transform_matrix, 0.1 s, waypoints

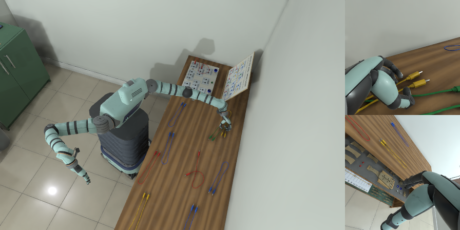R 244 -551 192, -1 -15 -99, 100 -1 -1, 81, tips 13 -10 103, 18 89 104, 3 90 105. L 746 381 19, 11 -69 -72, -99 -15 0, 14, tips 14 -21 90, 14 -58 91, 5 -37 62. Base. Camera 897 -684 1615, -29 48 -83, 81 59 6
right matrix: 0.008 1.000 -0.014 0.244 0.989 -0.010 -0.149 -0.551 -0.149 -0.013 -0.989 0.192; gripper: 0.081; thumb: 0.013 -0.010 0.103; index: 0.018 0.089 0.104; middle: 0.003 0.090 0.105
left matrix: 0.111 -0.988 0.105 0.746 -0.711 -0.153 -0.686 0.381 0.694 0.001 -0.720 0.019; gripper: 0.014; thumb: 0.014 -0.021 0.090; index: 0.014 -0.058 0.091; middle: 0.005 -0.037 0.062
base: 0.000 0.000 0.000

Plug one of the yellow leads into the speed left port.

right matrix: 0.008 1.000 -0.009 0.244 0.989 -0.009 -0.149 -0.551 -0.149 -0.007 -0.989 0.192
left matrix: 0.111 -0.988 0.105 0.748 -0.710 -0.153 -0.687 0.374 0.695 0.002 -0.719 0.010; gripper: 0.015; thumb: 0.014 -0.020 0.090
base: 0.000 0.000 -0.001
